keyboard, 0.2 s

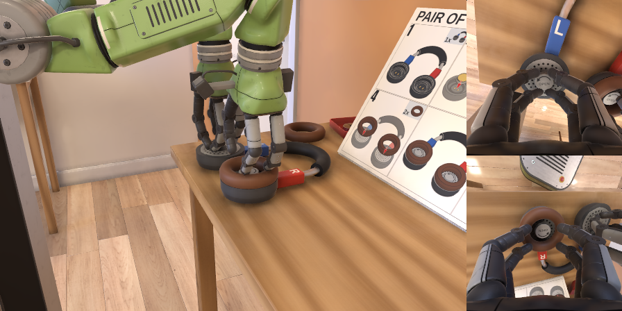R 19 246 611, -9 97 23, -35 -24 90, 39, tips 18 -27 146, 18 28 147, -18 28 147, -18 -29 146. L -34 272 742, 1 100 0, 59 0 -81, 11, tips 20 12 146, 18 -15 146, -18 -9 146, -18 10 146. Base. Camera 317, -1 38 93, 100 3 0

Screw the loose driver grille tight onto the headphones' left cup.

R> z7 L> z6 thumb 0 3 0 index 0 -4 0 middle 0 -3 0 ring 0 3 0
